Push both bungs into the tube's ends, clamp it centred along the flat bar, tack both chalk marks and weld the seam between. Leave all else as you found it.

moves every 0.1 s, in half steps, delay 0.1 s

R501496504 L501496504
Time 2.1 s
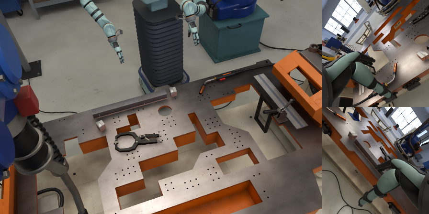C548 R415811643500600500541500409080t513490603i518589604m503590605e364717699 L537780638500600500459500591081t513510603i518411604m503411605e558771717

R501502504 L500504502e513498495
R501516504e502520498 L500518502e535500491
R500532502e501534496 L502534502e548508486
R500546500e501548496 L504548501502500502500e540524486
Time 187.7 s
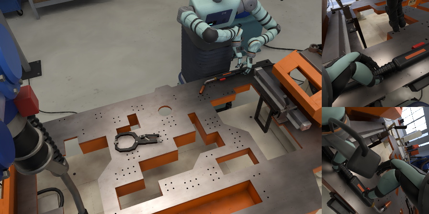C548 R610833640474597497534507406058t513504605i518574606m503575605e561759619 L625857644443582507469471590016t513474603i519445605m504445604e694823717

L498480500t503472487i498520492m500510496
L498468500t503475490i499518494m500509497
L498458500t503475489
L496450503t505472487i500521492m501510496
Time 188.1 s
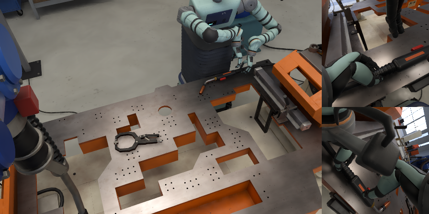C548 R610833639474597498534507406058t513504605i518574606m503575605e561759619 L626851644443582507468471590016t512474604i518445605m503445604e695821715

L496446503t505468483i499523490m501511495
L498444500t506465481i498525489m501512495
L498448500t505465480
L496462501i501525489
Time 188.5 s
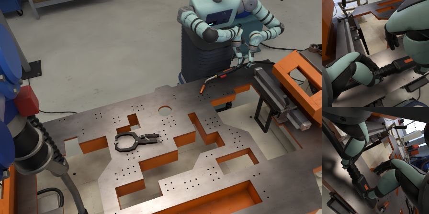C548 R610833639474597497534507406058t513504605i518574606m503575605e561759620 L626841644444582506468471590016t512474604i516445605m503446604e698816711

L498474500
L498482500
hold
hold
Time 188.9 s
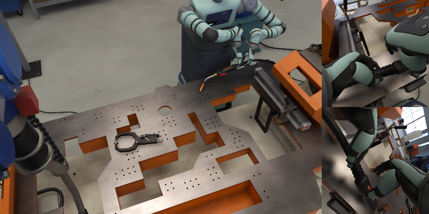C548 R610833639474597497534507406058t513504605i518574606m503575605e561759620 L626838644443582507468471590015t512473603i519445605m503445604e699814709

hold
R496502503498502498500
R496508503495506497500
R493514505493510493500
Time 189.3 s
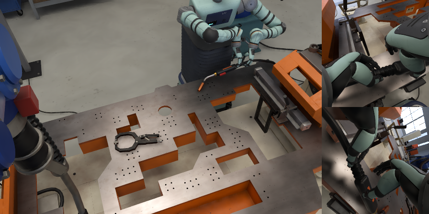C548 R610834639475597496532505405058t513504605i518574606m503575605e562759620 L626838644443582507468471590015t512473603i519445605m503445604e699814709

R491522508490514492500
R491530506491512494500
R489538504491510496500 Lt507466481i497525488
R488542500495506497500e504540501
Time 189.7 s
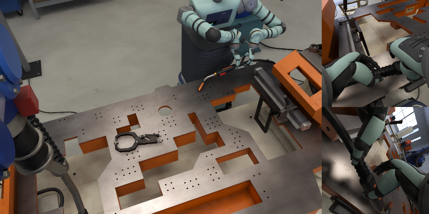C548 R608842640479597492523497403058t513504605i518574606m503575605e566762622 L626838644443582507468471590015t512473603i519445605m503445604e699814709

R487542498497502496500e493546495
R487540498
R490534500
R492524500
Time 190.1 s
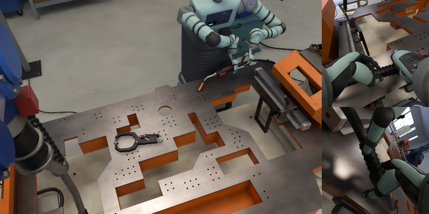C548 R606851640480598491522495403058t513504605i518574606m503575605e565770622 L626838644443582507469471590015t513473604i520445605m504446604e699815709

R496514499500500500500
R496506501
hold
Ri500501500
Rt500499500i500502500m500497500
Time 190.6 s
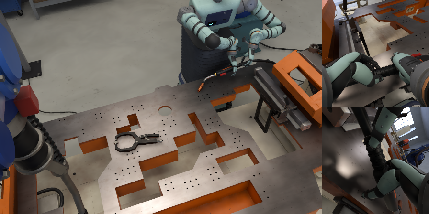C548 R606853639480598491522495403058t513503605i518574606m503575605e565772622 L626839644444582507468471590015t512473603i520445605m504445604e699815709

Rm500495500
Rm500495500
Ri500501500m500495500
Rm500495500 Lt508466481i497526487
Ri500502500m500495500
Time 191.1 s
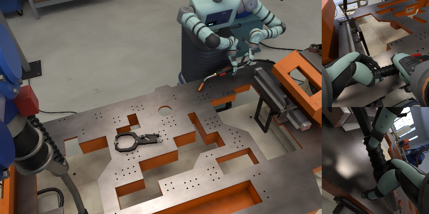C548 R606853639480598491522495403057t513503605i518576606m504569605e565772622 L625839644444582507468471590015t512473603i520445605m504445604e698815709

Rm500495500
Rm500495500
Ri500502500m500495500
Rm500495500
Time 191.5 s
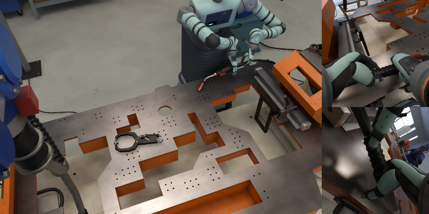C548 R606853639480598491522495403055t513502605i518578606m504563605e565772622 L625839644443582507469471590016t512473603i517445605m503445604e698815709

Rm500495500
Ri500502500m500495500
Rm500495500
Rm500495500
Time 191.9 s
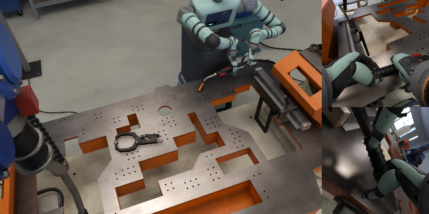C548 R606853639480598491522495403053t513502605i518580606m504556605e565772622 L625839644443582507469471591016t512473603i517445605m503445604e698815709

Ri500501500m500495500
Rm500495500
Ri500501500m500495500
Rm500495500
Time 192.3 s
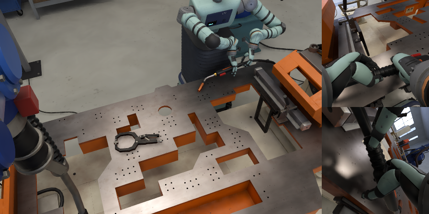C548 R606853639480598491522495403051t513502605i518582606m504550605e565772622 L625839644443582507469471591016t512473603i517445605m503445604e698815709

Ri500501500m500495500
Rt500501500m500499500
Rt500518499i499489501m500495497
Rt502534495i499477501m500490494
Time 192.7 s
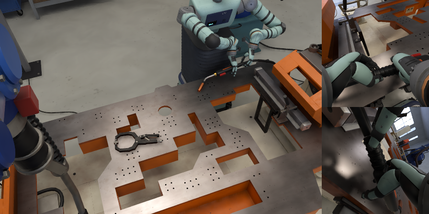C548 R606853639480598491522495403049t513503605i518582606m504548606e565772622 L625839644443582507469471590016t512473603i517445605m503445604e698815709

Rt503542489i499471499m501486492
Rt503529491m501485491
Rt503526488i500479491m504473487
Rt502523490i500486493
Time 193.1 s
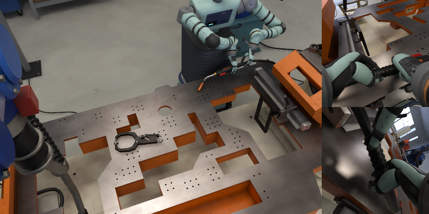C548 R606853640481598491523495403007t514531600i517555606m503545603e565772622 L625839644443582507469471590016t512473603i517445605m503445605e699815709

Rt501522490i500493496m503473485
Ri500501501 L496496503t507474489i500520492m500510496
Rt501526488i500504502m503474483 Lt502490497i500507498m500504499
L498494502t500501500i500499500m500499500
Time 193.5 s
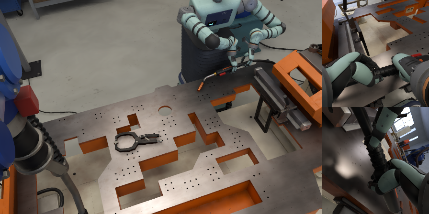C548 R606853639481598491523495403005t514528602i517547601m503543606e565772622 L625839644443582507469471590016t512474604i518445605m503445605e698815709

Lt500501500i499499500m501499500
Ri500499500m503476485 Lt500502500i499499500m501499500
Lt500503500i500499500m500500499
Rm503475483 Lt500507500i500495500m500497499
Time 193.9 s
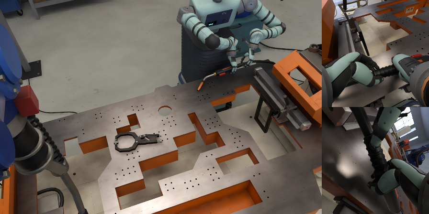C548 R606854639480598491523495403006t514527602i517550602m503543606e565772622 L625838644443582507469471590021t512475604i517441605m503440606e699815709

Lt500513501i501488500m500490499
Lt501514501i501486500m501486499
Li501492499
Li500499500m500498500
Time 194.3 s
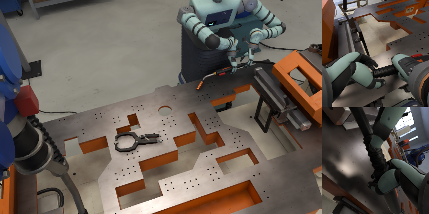C548 R606854639479597491522496403006t514528602i517550602m503543605e565773622 L625838644443582507469471590046t512488605i518429606m504429605e699815709

Li500502500
Lm500504500
Lm500502500
Rt501526488m503475483 L498498500
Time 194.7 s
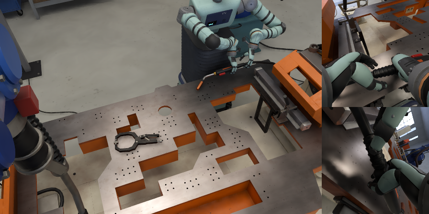C548 R606854639479597491522496403006t514528602i517550602m503543605e565772622 L625838644443582507469471590049t513491605i518430605m504430605e699815709

L498500500
L498498502
Rt500526489m503474482 L498490502
L502478500
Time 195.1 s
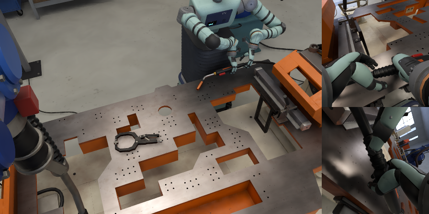C548 R606854639479597491522496403006t513527601i517550602m503542605e565772622 L626838644443582507469471590049t513491605i518430605m504430605e699814709

R496488499500496502500 L507462496
R495484493503492505500 L513448493
R492476489506484509500 L517440484500504498500
R489470486507478513500 L522440475499510494500t500503500i500497500m500497500
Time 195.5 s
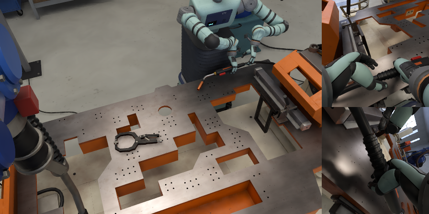C548 R605852638475596491529499404006t513527601i517550602m503542605e563771620 L629828642444582507470471591049t513491605i518430605m503430605e703807705

R488466480507474517500i500499500m503473481 L530446457498520488500t500507500i500493500m500493500
R488460480508472519500 L539456441497528484500t500507500e503464463
R488460480508470519500 L540466435495530483500e495476462
R486464480507468517500 L537474440495530483500e490484461
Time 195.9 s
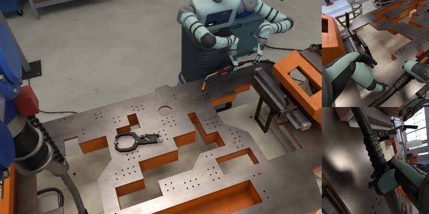C548 R603845633462592490548510413006t514527602i517550603m503542605e556766617 L638819630455588515485476596062t513498605i518424605m503424605e704798697

R486468480505466517500 L526482456495522487500
R486470482503466516500 L513488475496512491500
R489474486496460513500 L504492491497506495500
R489478486492456512500
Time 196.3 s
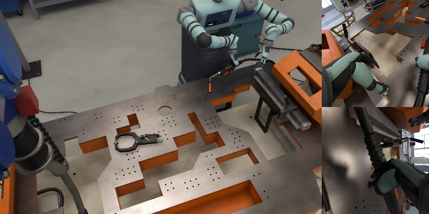C548 R600840628454587480567519428006t515527602i517550603m503541605e550764615 L642817624463591518494479598063t513499605i518423605m503423605e703796693

R487482486490452510500t497526489m503474481 L494496501499504496500
R487484486489450508500 L494496499498510492500
R485486487489450508500m503474480 L489494494497524486500
R485486485488448511500 L484492491494536479500
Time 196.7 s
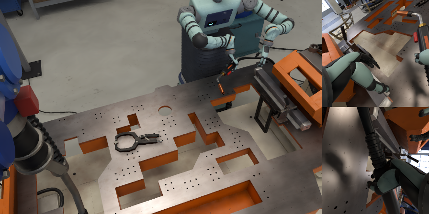C548 R599837624458581458586520453005t517527602i517550603m503540604e543764613 L642817623471593520503480598063t513499605i518423605m503423605e702795690

R482486481488448513500t494527488i501499500m503474479 L482492489492546471500
R479486478491448516500 L479492488491554467500
R477486476491448516500t492527488m503476482 L477492488491556467500
R477486476491446516500 L477492488491556467500e467498458
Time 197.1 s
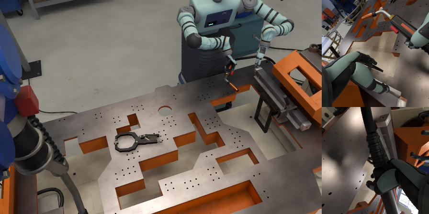C548 R596835618467572439594528483005t518527602i518551603m503539603e533762612 L639817620501598520536481591063t513499605i518423605m503423605e698792681

R477486476491446518500 L479492488491556467500e467500460
R477486476491446518500t491527488m503475481 L478492490491556465500e468496462
R476486472489448518500 L478494492491556465500
R475486468488448521500 L480494492491558467500
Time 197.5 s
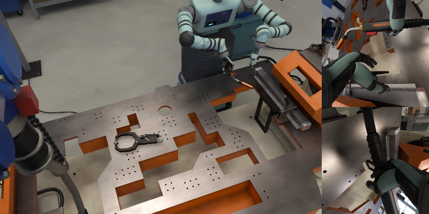C548 R592833611482564426591540512005t518526602i518551603m503539603e523757612 L636816617533594506566473570063t513499605i518423605m503423605e691791672

R473484465485450525500t490528488m503476482 L480494492491558467500
R472482461481452528500 L480494492491556467500
R469482459479452529500t489528487m503476480e476460511 L480496492491556467500e471508477
R469482457479452529500e478460513 L478496494491556467500e471512479
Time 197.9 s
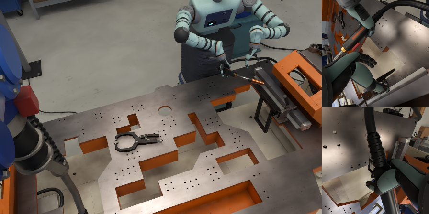C548 R587830602495552415575558531006t518526602i518551603m503538603e517749614 L633815613553583481581457539063t513499605i518423605m503423605e686791667

R469482457480452531500e482464514 L475498495491556467500
R471480455478454531500m503477483e484464513 L473498497491556465500
R476480450475454529500e488466513 L473498497491556465500
R480480443473452530500m503476481 L471498498491556467500
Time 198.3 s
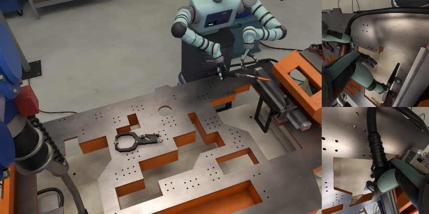C548 R583827591510538408553576537005t518526602i518551603m503538603e514743617 L628815611558566452577437507063t513499605i518423605m503423605e680792663

R487480437472454532500 L473498497491556467500
R495478432469456531500i500499500m503477482 L475500497491556467500
R500476429467456529500e504494499 L477500496491556467500
R502476428467456529500e502504498 L475500497491556467500e493512497
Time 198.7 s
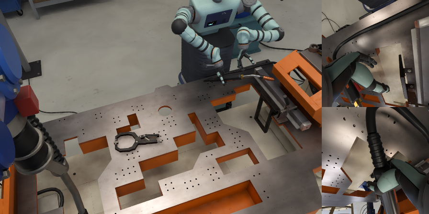C548 R584822576528521406528591529006t517526602i518551603m503538603e515740617 L622815609545548425556419482063t513499605i518423605m503423605e677794661

R500478431469458529500e502506498 L477498496491556467500e489518504
R498478437471462526500e500508498 L477496496491556467500e493514507
R497482456478470521500e500508498 L477498498492554469500e495514507
R496488472485476515500e504504499 L481498496492548471500e499514506
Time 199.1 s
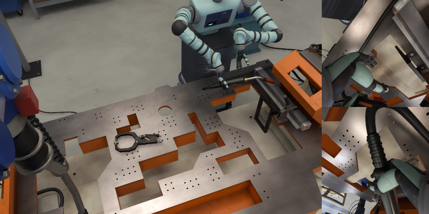C548 R585819563544509411509598515006t516526602i518551603m503539603e515742617 L616815607520535408524408470063t513499605i518423605m503423605e675797662

R497490484m503478483 L487498496494536479500
L490498500495524487500
R494494501497490507500m503477482 L494496501
R494494501m503476481 L496496503500502498500
